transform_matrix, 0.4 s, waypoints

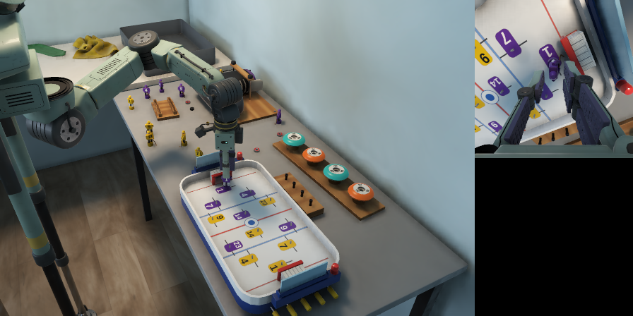R 640 -175 874, 0 0 -100, 50 87 0, 26. Base. Camera 251 -1057 1608, 35 73 -59, 90 -43 0
matrix: -0.868 0.496 0.002 0.640 0.496 0.868 -0.004 -0.175 -0.004 -0.002 -1.000 0.874; gripper: 0.026
base: 0.000 0.000 0.000

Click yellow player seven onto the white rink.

matrix: -0.824 0.566 -0.005 0.639 0.566 0.824 -0.002 -0.151 0.003 -0.004 -1.000 0.951; gripper: 0.034
